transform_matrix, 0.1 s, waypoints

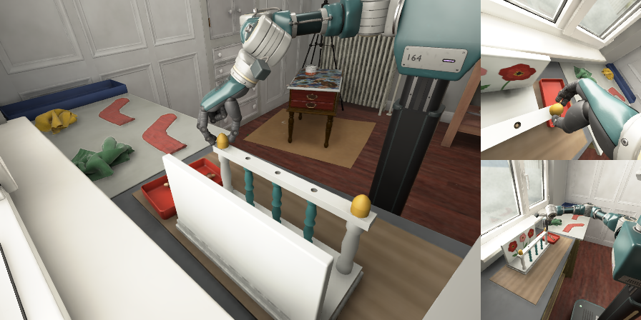R 612 -262 208, 0 0 -100, 68 -74 0, 27, tips 15 25 124, 24 68 125, 6 67 125, -10 41 57, -22 41 52. Base. Camera 952 134 484, -59 -59 -55, -68 73 -5
matrix: 0.737 0.676 0.002 0.612 0.676 -0.737 -0.002 -0.262 0.000 0.003 -1.000 0.208; gripper: 0.027; thumb: 0.015 0.025 0.124; index: 0.024 0.068 0.125; middle: 0.006 0.067 0.125; ring: -0.010 0.041 0.057; little: -0.022 0.041 0.052
base: 0.000 0.000 0.000

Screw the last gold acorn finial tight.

matrix: 0.330 0.944 0.000 0.612 0.944 -0.330 -0.001 -0.262 -0.001 0.001 -1.000 0.208; thumb: 0.015 0.026 0.124; ring: -0.010 0.041 0.058; little: -0.022 0.042 0.051
base: 0.000 -0.001 0.000
